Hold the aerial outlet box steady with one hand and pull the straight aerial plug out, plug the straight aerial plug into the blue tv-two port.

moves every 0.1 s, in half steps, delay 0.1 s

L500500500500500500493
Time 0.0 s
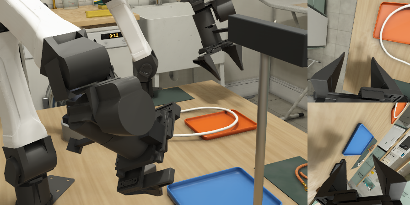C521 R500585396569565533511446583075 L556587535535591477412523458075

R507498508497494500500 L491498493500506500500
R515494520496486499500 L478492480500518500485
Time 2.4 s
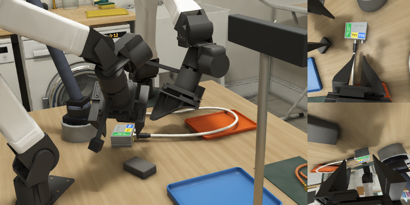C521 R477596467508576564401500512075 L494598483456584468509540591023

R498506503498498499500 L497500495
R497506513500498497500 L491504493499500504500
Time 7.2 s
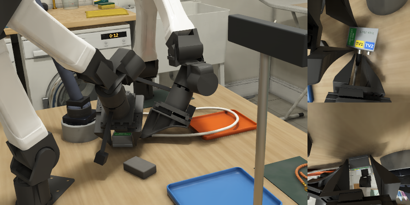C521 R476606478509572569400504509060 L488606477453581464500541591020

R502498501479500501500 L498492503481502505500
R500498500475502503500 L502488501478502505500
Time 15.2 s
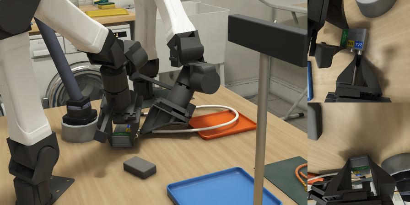C521 R475607477505590544400502508049 L488606483449574456499550587012

R506494502504502498500 L498498499
hold
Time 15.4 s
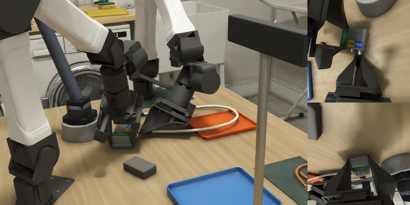C521 R476607477506590544400502508062 L487606483449574457499550587021

R500496503
R502494501 L500496500
R505480497501502498500 L503482500497502500500
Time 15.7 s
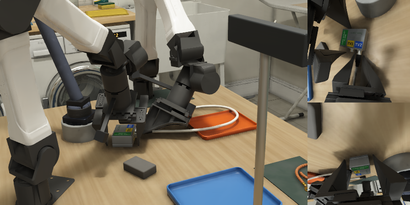C521 R476607478506589544400503508075 L487606483449574457499550587022

R506464492502502497500 L508464503
R505444484504500498500 L513442513494502501500
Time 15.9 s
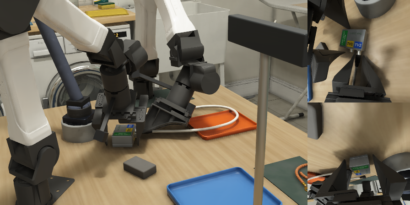C521 R476606477506590544400503509075 L487605483448574458499549587022

R503432474 L519426521493500499540
R497426465506498499500 L527422527494500498540
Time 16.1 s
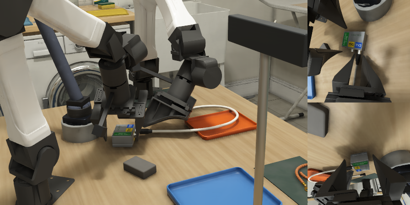C521 R476601475506589544400503509075 L488600485448574458499549587022

R494428457 L533424529496500499540
R491430450 L538424530496500499524
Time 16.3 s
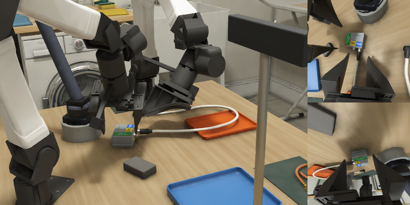C521 R476597472507589545400503509075 L490595487448574457500550587050

R493436448 L539428528
R492448458 L534446522498500499500
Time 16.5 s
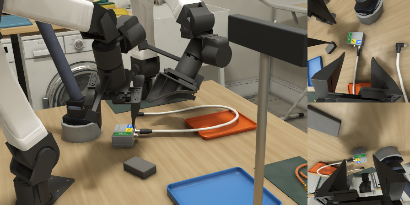C521 R475589466506589546400503508075 L494588491448574457500550587074

R495460471 L526466515503500500500
R497476485 L517482508
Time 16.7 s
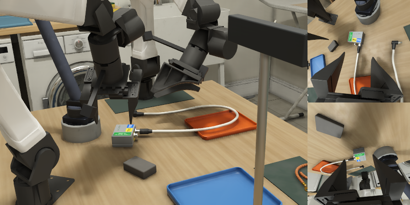C521 R474585462506589546400503508075 L497584494448574458500549587074

hold
L507500501
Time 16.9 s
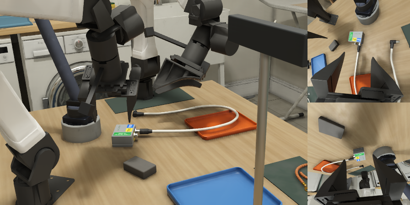C521 R474584461506589545400503508075 L498582494448574458500549587074

hold
hold
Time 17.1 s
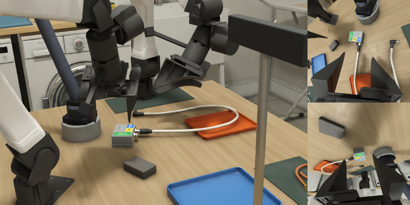C521 R474584461506589545400503508075 L498582494448574458500549587074

R502490501
hold
